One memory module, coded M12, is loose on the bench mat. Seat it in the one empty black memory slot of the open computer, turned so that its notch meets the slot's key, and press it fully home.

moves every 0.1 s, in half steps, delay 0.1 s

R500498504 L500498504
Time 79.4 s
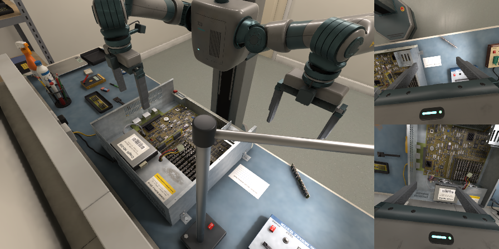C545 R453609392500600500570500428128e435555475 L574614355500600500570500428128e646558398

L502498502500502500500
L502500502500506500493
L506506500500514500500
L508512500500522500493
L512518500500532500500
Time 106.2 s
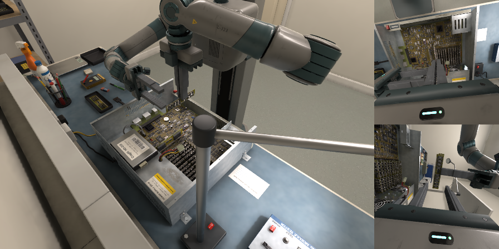C545 R474608394569500428500400500056e400633519 L494607390499600500570501428003e573563368

R430488617e470516613 L500500504
R432488617e476514616 L494506502498500498500e490496502
R432488617e482512616 L486518502496500496500e482490504
R432488617e488514616 L472540499494500494500e466488505
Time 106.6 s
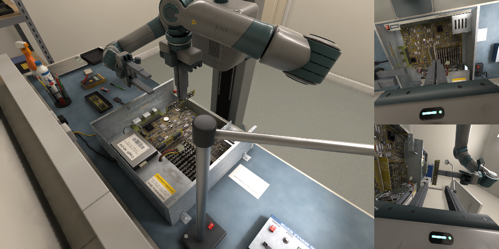C545 R462607414569501428501400500056e395634540 L493608390500600500570500428003e572563368

R432488617e494512616 L458560497492500492500e448500505
R432488617e498508616 L444582495490500492500e428516503
R432488613e502504612 L438596495488500490500e416530502
R438490605e506502602 L448608495482500486500e410534504
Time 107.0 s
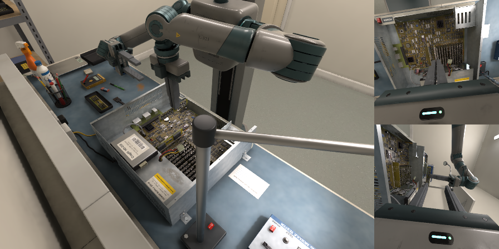C545 R449605434569501428501400500056e393635561 L484621389506600495569492429003e561564369

R446490593e508500588 L466610493478500482500e410534508
R461492569e509500564 L482612494474500477500
R475494547e507500540 L492608494472500475500
R490496524e504502516 L496596494478500480500
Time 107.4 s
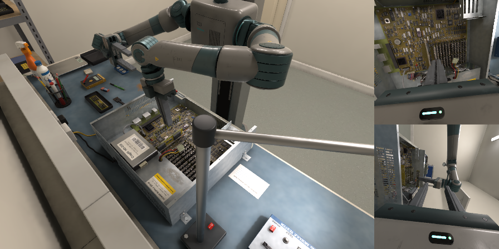C545 R441604447569500428501400500056e395634575 L479641388519596481567473431003e546570371

Re502502504 L498580496484502488500
L500566498
L502558500
L504548500500500500500
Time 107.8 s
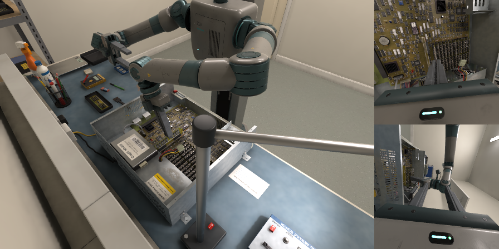C545 R441604448569500428500400500056e395634576 L479654387525593474565464433003e539576372

L502538500
L502522500
hold
L502500502
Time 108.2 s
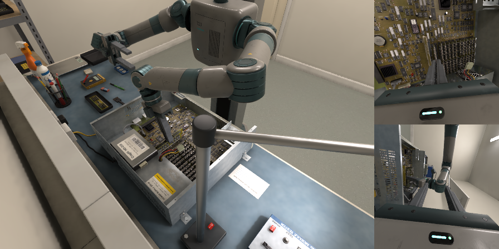C545 R441604448569500428500400500056e395634576 L479660387525593474565464433003e539579371

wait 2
R502498500
hold
R502498498 L504498498
R504498498 L504498496
hold
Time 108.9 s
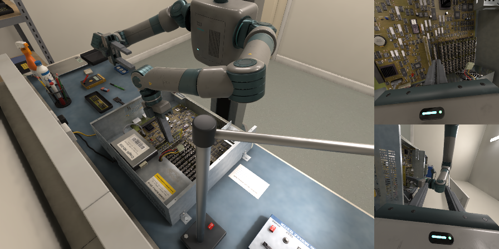C545 R441604448569500428500400500056e395634576 L479660387525593474565464433003e539579371

R504498498
hold
hold
hold
L504502500
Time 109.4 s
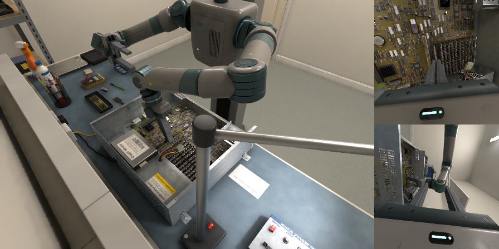C545 R441604448569500428500400500056e395634575 L479660387525593474565464433003e539579371

L504506500498500498500
L504512500
L502514500
L502512500
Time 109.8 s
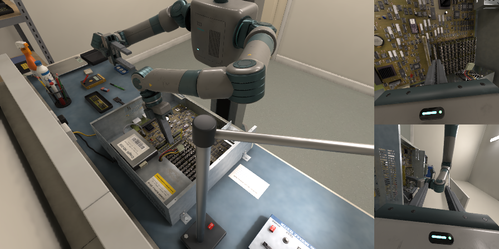C545 R441604448569500428500400500056e395634575 L479662387526593474564463433003e538580371

L504510498
L506508496
L508508496
L506504496
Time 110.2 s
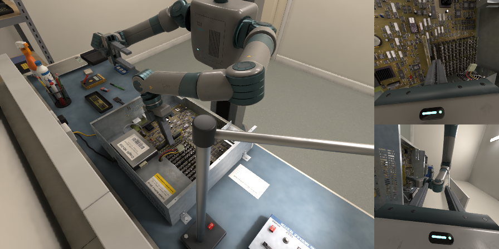C545 R441604448569500428500400500056e395634575 L480664386526593473564463433004e539582371

L506502496
L506502496
hold
L504506498
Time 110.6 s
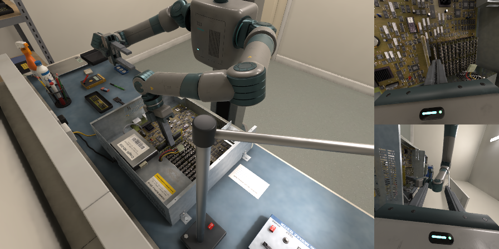C545 R441604448569500428500400500056e395634576 L480664386526593473564463433003e539582371

hold
L502502500502500502500
L504500500504500504500
hold
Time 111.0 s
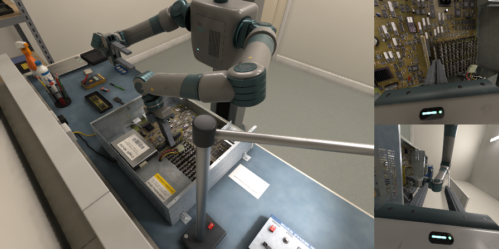C545 R441604448569500428500400500056e395634575 L480664385525594475565465433003e540582371

L504500500504500504500
hold
L504500500502500502500
hold
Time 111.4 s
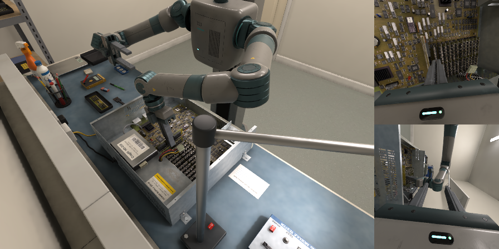C545 R441604448569500428500400500056e395634575 L480664385524594476565466432003e542582370

hold
hold
L502502500502500502500
hold
L504500500502500504500
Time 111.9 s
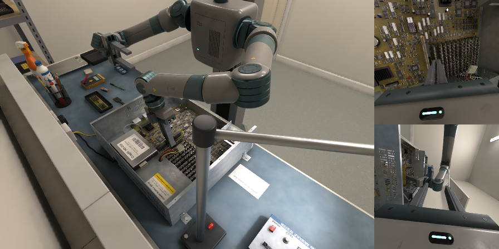C545 R441604448569500428500400500056e395634575 L481664385523594477566467432003e542583370

L504500500502500504500
L504500500504500504500
L504502498504500504500
L504500498504500504500
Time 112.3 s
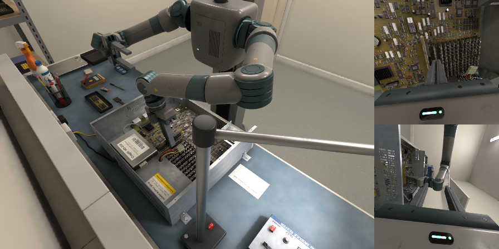C545 R441604448569500428500400500056e395634575 L481664385521595478566470432003e544583369

L504500498504500504500
L504500498506500506500
L504500498506500506500
L504500498506500506500
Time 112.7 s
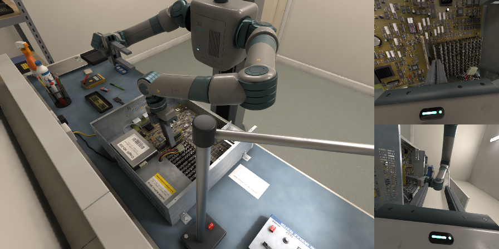C545 R441604448569500428500400500056e395634575 L481664385518597482567475431004e547583368

L504500498504500504500
hold
hold
L502500500490500492500
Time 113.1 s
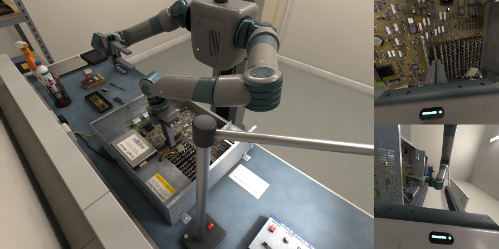C545 R441604448569500428500400500056e395634575 L481664385516597484568477430003e549584368

L500502500482500484500
L500502502482500482500
L500502502488500488500
hold
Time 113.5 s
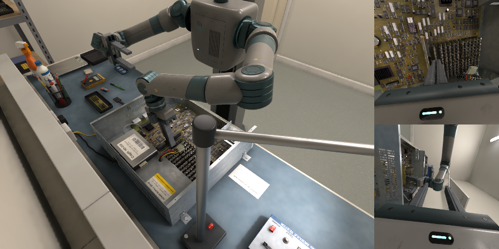C545 R441604448569500428500400500056e395634575 L480664385524594476566466433004e541583370

L504500500500500500500
L504500498502500504500
L504500498504500504500
L504500498504500504500
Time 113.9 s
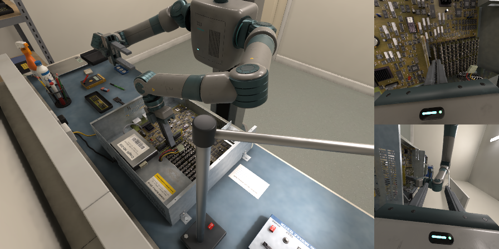C545 R441604448569500428500400500056e395634575 L480664385524594476565466433003e542583370

L504500498504500504500
L504500498504500504500
L504500500504500504500e508496498
Le506498498
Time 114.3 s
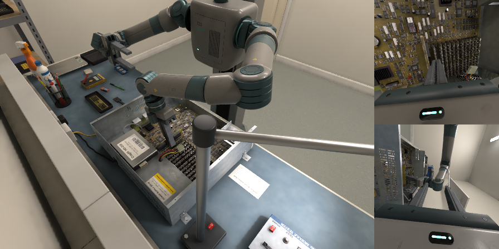C545 R441604448569500428500400500056e395634576 L481664385521595478566470432003e544583369

L502500500504500504500
L502500498504500504500
L504500498506500506500
L504500498506500506500
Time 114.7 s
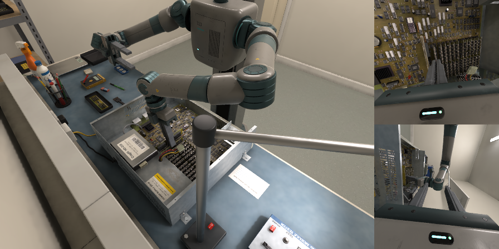C545 R441604448569500428500400500056e395634575 L481664385519596480567472431003e546583368

L504500498506500506500
L504500498504500504500
hold
L502500500
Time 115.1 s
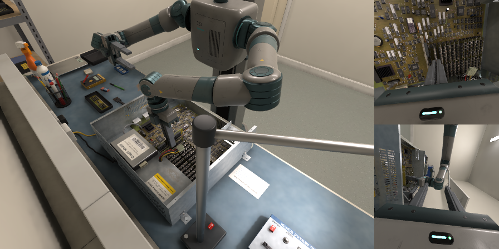C545 R441604448569500428500400500056e395634575 L481664385516597484568477430003e549584368

hold
hold
L502500500500500502510
L502500500500500502505
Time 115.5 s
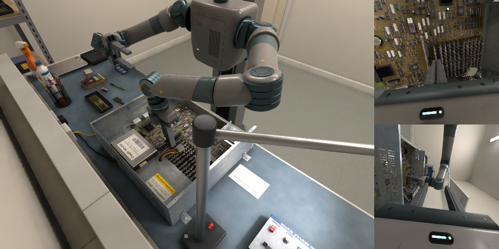C545 R441604448569500428500400500056e395634575 L481664385516597483568477430003e549583368

L504500498498500500500
L504500498496500496500
L506500496494500494500
L506500496492500492500
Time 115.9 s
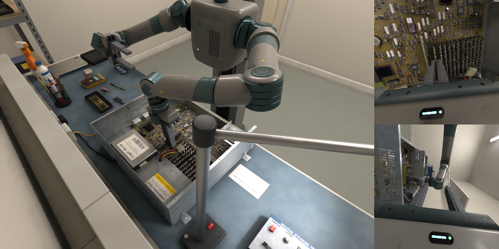C545 R441604448569500428500400500056e395634575 L481664385517597482568476430007e548583368

L508500494
L508502494496500496500
L508504494
L508508496
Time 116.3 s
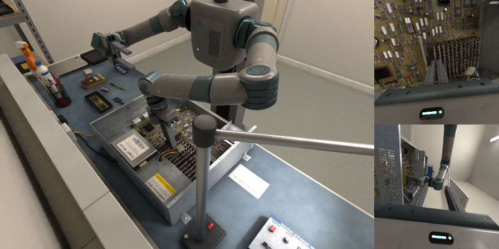C545 R441604448569500428500400500056e395634575 L482664384520596479567471431008e547583368

L508510494
hold
hold
L504504498
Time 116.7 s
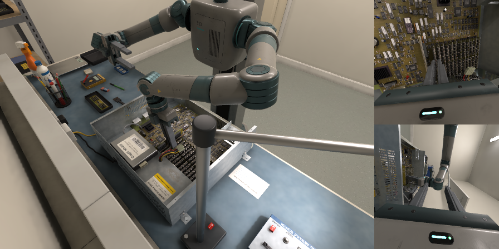C545 R441604448569500428500400500056e395634575 L482664384520596479567471431007e547583368

L502498502
L500490502
L500478504498500500505
L500456504
